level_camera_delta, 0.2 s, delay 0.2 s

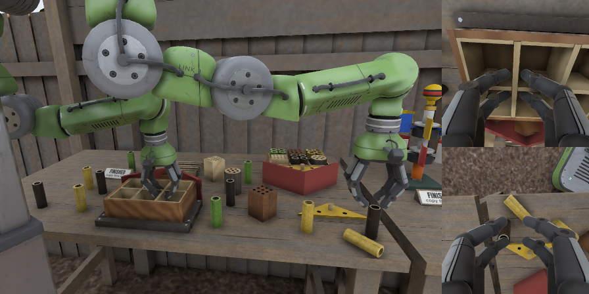R 322 281 530, 0 100 0, -99 0 16, 22, tips 18 -19 147, 18 19 146, -18 19 146, -18 -19 146. L -171 337 700, 2 100 10, -99 1 14, 15, tips 18 15 147, 18 -16 147, -18 -15 146, -18 15 147. Base. Camera 404, -1 29 96, 100 2 0

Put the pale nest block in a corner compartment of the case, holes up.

R500500500500500500501t500500500i500500500m500500500r500500500 L506458509497520502503t500503500i500498500m500497500r500503500
